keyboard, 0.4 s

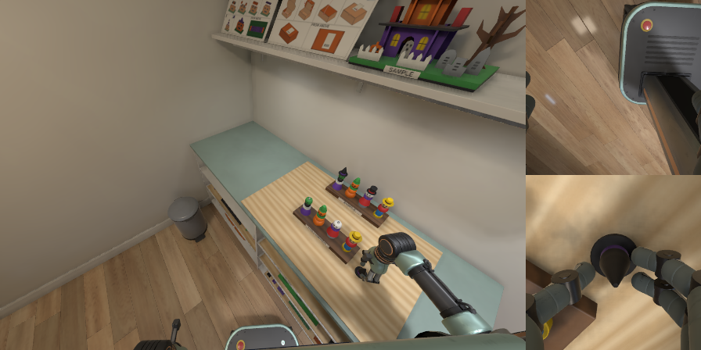R 407 768 223, 0 100 -1, -16 -1 -99, 29, tips 0 -24 145, 12 23 147, -12 23 147. L -254 808 -21, 0 100 0, 100 0 4, 126, tips 0 75 145, 12 -74 147, -12 -74 147. Base. Camera 1614, 0 71 70, 100 0 0

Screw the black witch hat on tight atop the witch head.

R> f13 x18 thumb 0 8 -2 index 0 -7 -2 middle 0 -7 -2
